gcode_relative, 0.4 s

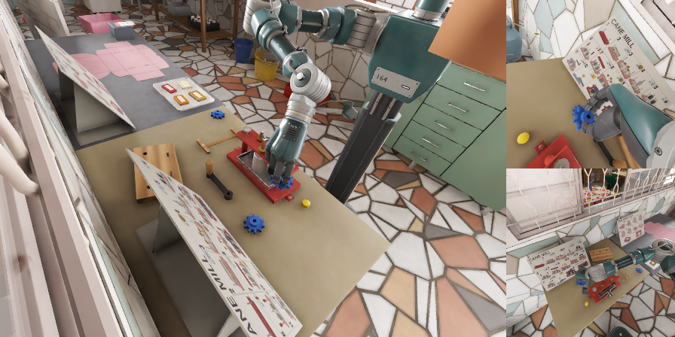R 585 -33 162, 1 -1 -100, 95 31 1, 20, tips 14 28 124, 24 62 125, 6 63 125, -10 43 56, -22 41 51. Base. Camera 976 153 592, -57 -42 -71, -67 74 11

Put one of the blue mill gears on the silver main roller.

G91 G1 X-48.6 Y-79.6 Z32.2 A0.3 B0.1 C1.3 S5.1
